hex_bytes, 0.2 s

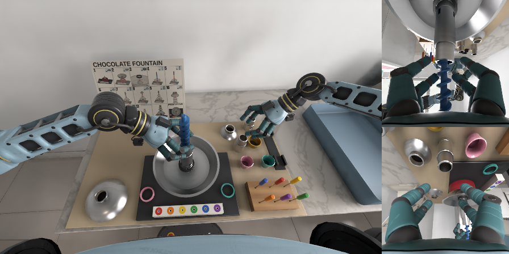R 217 465 338, -57 82 -3, 5 0 -100, 54, tips 19 -35 131, 19 35 131, -19 35 131, -19 -35 131. L -15 395 228, 74 67 3, -5 0 100, 52, tips 18 34 131, 19 -34 131, -19 -20 129, -19 21 129. Base. Head -3 54. Camera 644, 0 81 59, 100 0 0

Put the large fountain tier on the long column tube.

80080080080080080084080080080080080080080080080080080080085E7E76A88288008246B68007E580180083480D8007E0809800828808800800800800800
